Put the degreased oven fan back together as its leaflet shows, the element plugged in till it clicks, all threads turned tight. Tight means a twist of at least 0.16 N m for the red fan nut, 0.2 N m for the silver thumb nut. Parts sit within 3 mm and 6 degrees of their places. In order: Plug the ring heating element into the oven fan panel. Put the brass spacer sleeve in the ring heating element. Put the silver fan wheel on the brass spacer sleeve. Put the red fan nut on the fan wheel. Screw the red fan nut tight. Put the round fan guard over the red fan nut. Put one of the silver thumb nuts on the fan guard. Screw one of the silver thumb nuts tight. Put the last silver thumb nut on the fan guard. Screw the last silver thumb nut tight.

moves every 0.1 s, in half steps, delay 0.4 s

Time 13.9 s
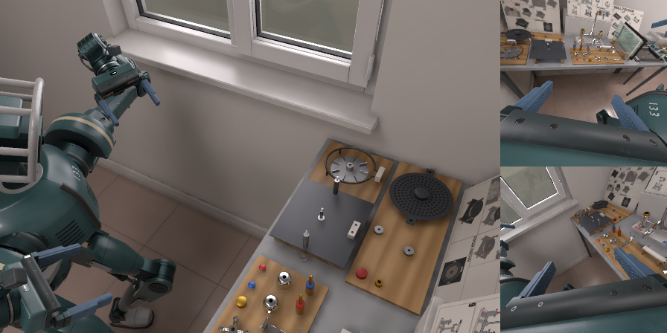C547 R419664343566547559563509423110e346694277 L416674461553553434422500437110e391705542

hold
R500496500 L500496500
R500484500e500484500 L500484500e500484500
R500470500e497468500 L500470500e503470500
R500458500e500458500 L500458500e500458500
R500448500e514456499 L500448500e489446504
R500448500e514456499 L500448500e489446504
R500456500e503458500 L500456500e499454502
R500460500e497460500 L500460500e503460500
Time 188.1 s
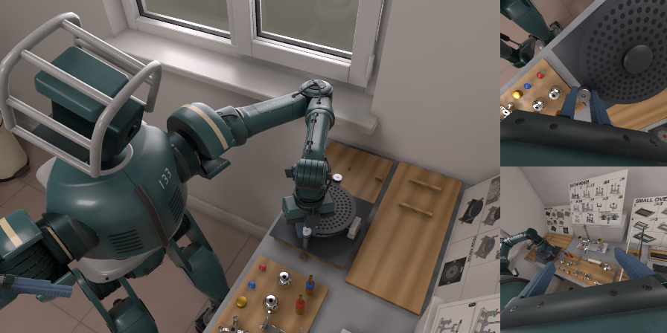C547 R429634303588546508504509400110e331664295 L520720396499600500600501506023e532675470

L500500500500612500500
L500500500500612500500
L500500500500612500500
L500500500500612500500
L500500500500612500500
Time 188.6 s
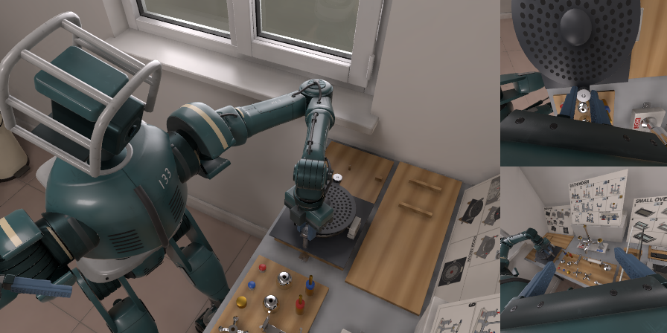C547 R429634303588546508504509400110e330664295 L520720396499600500557501418023e532674470

L500500500500612500500
L500500500500612500500
L500500500500614500500e500496503
L500500500500614500500
L500500500500612500500
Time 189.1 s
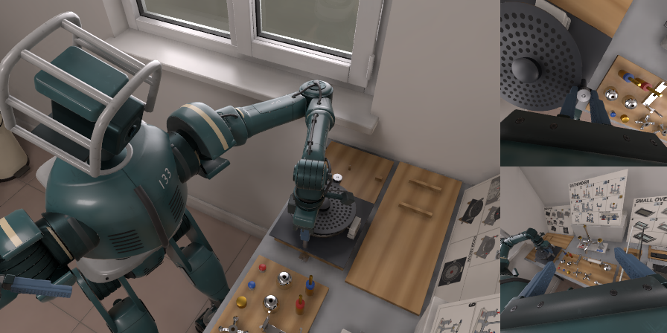C547 R429634303588546508504509400110e330664295 L520720396499600500460500409023e532675470

L500500500500594500500
L500500500500552500500
L500500500500518500500
hold
hold
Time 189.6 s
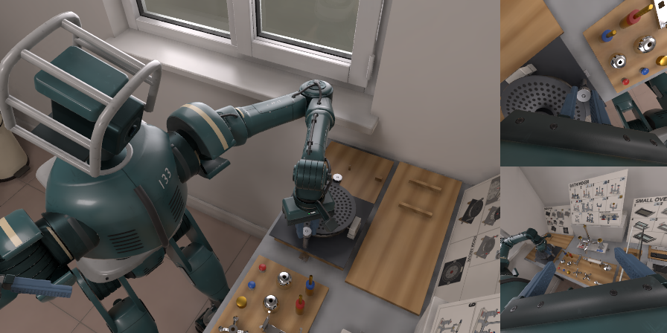C547 R429634303588546508504509400110e330664295 L520720396499600500401499486023e532675470

L500500500500498500510
hold
hold
hold
L500500500500484500500
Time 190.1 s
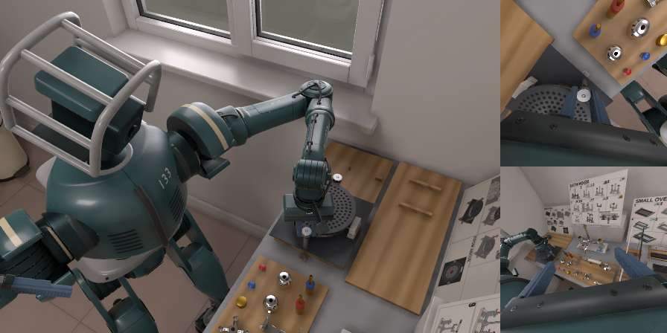C547 R429634303588546508504509400110e330664295 L520720396499600500400499501023e532675470

L500500500500442500500
L500500500500406500500
L500500500500390500500
L500500500500388500500e500494506
L500500500500388500500
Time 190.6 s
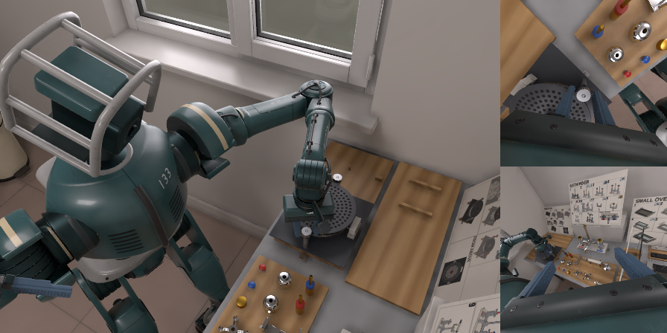C547 R429634303588546508504509400110e330664295 L520720396499600500400499491033e532675470

L500500500500388500500
L500500500500388500500
L500500500500386500500
L500500500500386500500
L500500500500388500500
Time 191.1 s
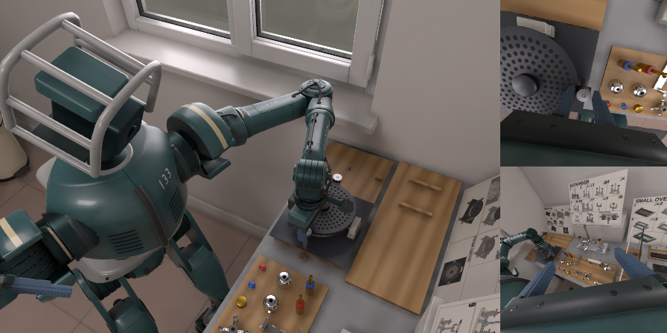C547 R429634303588546508504509401110e331664295 L520720396499600500454500411033e532674470

L500500500500388500500
L500500500500388500500e500494503
L500500500500388500500
L500500500500388500500
L499500502502388501500
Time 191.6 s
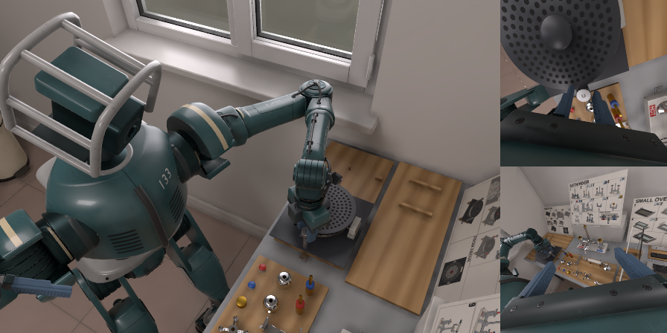C547 R429634303588546508504509400110e331664295 L520720396499600500552501415033e532675470

L500500500502388501500
L500500500500388500500
L500500500500388500500
L500500500500388500500
L500500500500388500500
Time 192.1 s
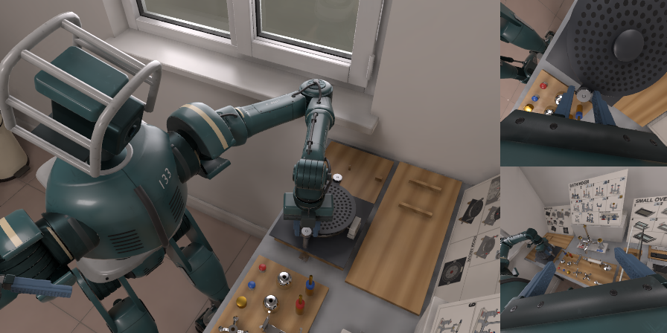C547 R429634303588546508504509400110e330664295 L520720396499600501600501501033e532674470

L500500500500388500500e500494503
L500500500500388500500
L500500500500388500500
L500500500500388500500
L500500500500388500500
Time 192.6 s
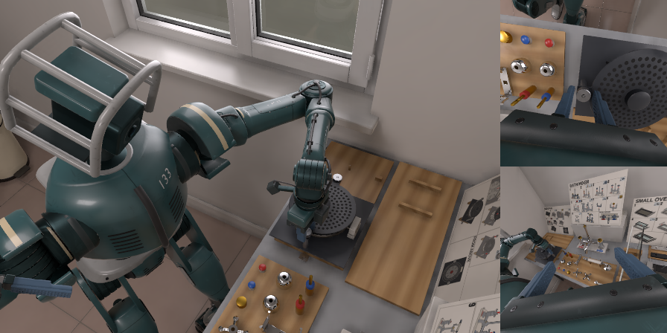C547 R429634303588546508504509401110e330664295 L520720396499600500551500586033e532675470

L500500500500388500500
L500500500500388500500
L500500500500404500500
L500500500500446500500
hold
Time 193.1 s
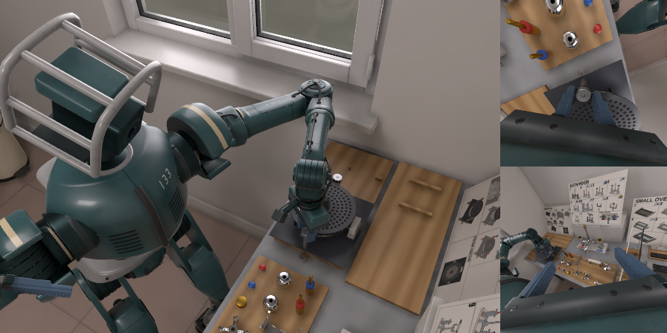C547 R429634303588546508504509400110e331664295 L520720396499600500453499588033e532675470

hold
L500500500500500500467
hold
hold
hold
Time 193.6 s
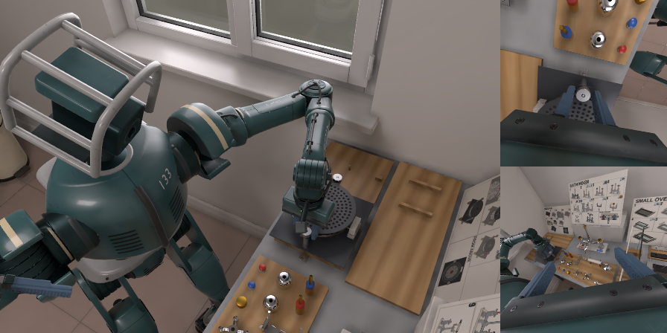C547 R429634303588546508504509400110e331664295 L520720396499600500414499551033e532675470

L498500499500518500500
L498500499500560500500e502492501
L498500499500594500500
L498500499500608500500
L498500499500612500500
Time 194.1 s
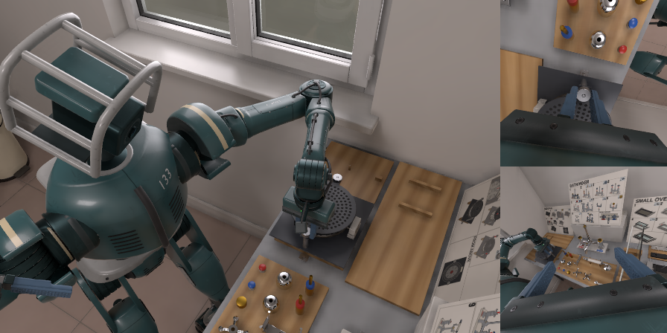C547 R429634303588546508504509400110e331664295 L520720396499600500414499551023e532675470

L497500500500612500500
L497500500500612500500
L497500500500612500500
L497500500500610500500
L499500502500610500500
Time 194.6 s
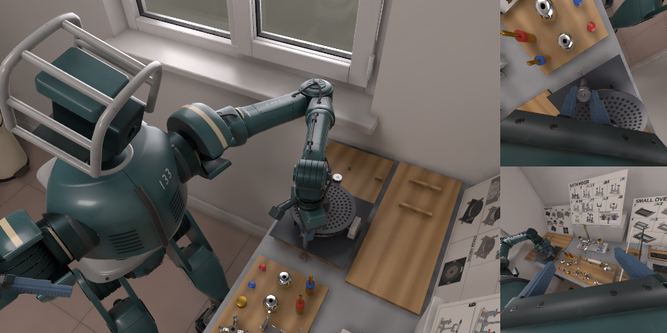C547 R429634303588546508504509400110e331664295 L520720396499600500485499599023e532674470

L499500502500612500500
L499500502502612501500
L499500502502610501500
L499500502500610500500e500494497
L499500502500612500500
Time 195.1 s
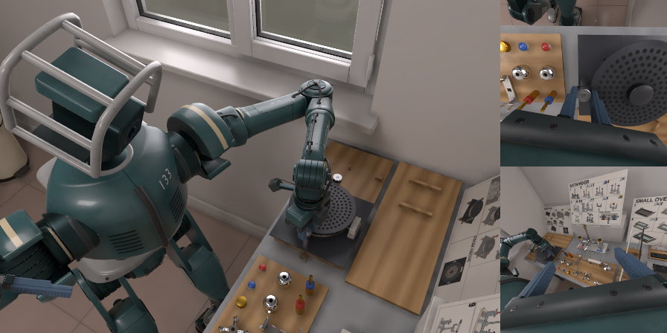C547 R429634303588546508504509401110e331664295 L520720396499600500576500566023e532675470

L499500502500612500500
L499500502500610500500
L499500502500610500500
L500500500500610500500
L500500500500610500500
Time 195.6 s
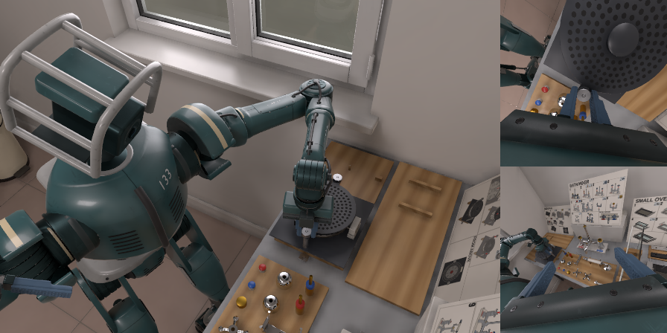C547 R429634303588546508504509401110e331664295 L520720396499600500595501470023e532674470

L500500500500612500500
L500500500500612500500
L500500500500610500500e500494503
L500500500500610500500
L500500500500602500500
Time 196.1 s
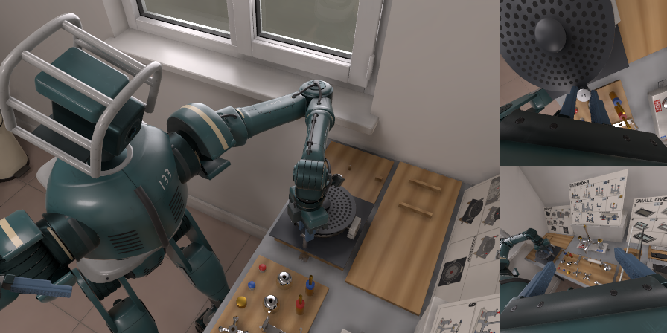C547 R429634303588546508504509400110e331664295 L520721396499600500526501403023e532675470

L500500500500582500500
L500500500500566500500
L500500500500560500500
L500500500500558500500
L500500500500558500500
